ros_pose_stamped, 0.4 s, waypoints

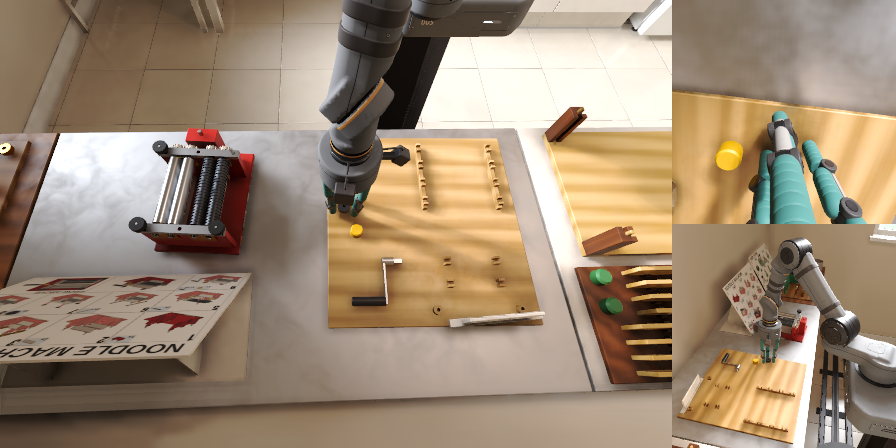R 476 -197 31, -1 0 -100, -64 -77 0, 37. Base. Camera 763 -239 632, -37 3 -93, 4 100 2
pose: {position: {x: 0.4762, y: -0.1969, z: 0.0312}, orientation: {x: 0.941, y: -0.340, z: -0.003, w: 0.000}}
gripper: {position: 0.0371}
base: {forward: 0.0000, left: 0.0000, turn_left: 0.000}

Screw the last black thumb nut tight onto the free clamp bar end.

pose: {position: {x: 0.4762, y: -0.1969, z: 0.0296}, orientation: {x: 0.941, y: -0.339, z: -0.002, w: 0.001}}
gripper: {position: 0.0201}
base: {forward: 0.0000, left: -0.0001, turn_left: 0.000}
